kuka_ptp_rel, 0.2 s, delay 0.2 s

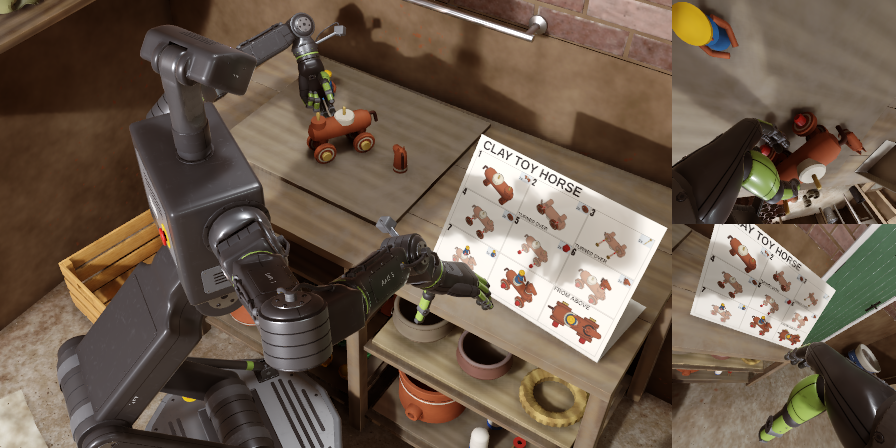R joints 19 118 -24 138 77 -42 52, 354 -347 197, 0 0 -100, 100 0 0, 96, tips 15 -12 123, 21 106 124, 4 106 125, -13 107 122, -28 104 102. L joints 42 57 -22 58 99 -106 76, 456 403 110, -9 -98 -18, -7 -17 98, 48, tips 15 -15 124, 24 -78 126, 6 -78 126, -10 -40 66, -21 -39 59. Torso joints 351. Base. Camera -204 -1163 1359, 28 66 -70, 91 -41 -3

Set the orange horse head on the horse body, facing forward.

L: PTP_REL {A1 4.90, A2 -2.23, A3 -2.42, A4 -1.35, A5 -4.74, A6 0.32, A7 -6.20}
L: GRIP(45.4)
L: SET_thumb({thumb_x 0.5, thumb_y 1.2, thumb_z 0.0})
